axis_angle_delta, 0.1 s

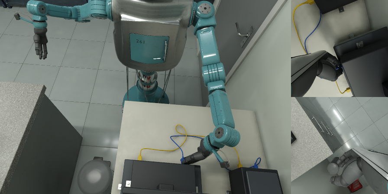R 221 -560 180, 92 12 -37, -34 -20 -92, 45, tips 15 17 124, 21 77 125, 4 76 126. L 680 189 126, 36 -84 -41, 17 -37 91, 3, tips 17 -55 117, 22 -72 127, 4 -74 123. Base. Camera 846 25 936, -49 -2 -87, -9 100 3

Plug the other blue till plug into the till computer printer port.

right position: -0.1 0.0 0.0; gripper: 4.5; thumb: 0.0 0.0 0.0; index: 0.0 0.0 0.0; middle: 0.0 0.0 0.0
left position: -0.2 0.0 0.0; rotation: -0.61 0.44 -0.66 0.2; gripper: 0.0; thumb: 0.1 -0.2 -0.2; index: -0.1 0.5 -0.1; middle: 0.0 -0.1 -0.1
base: 0.0 0.0 0.0
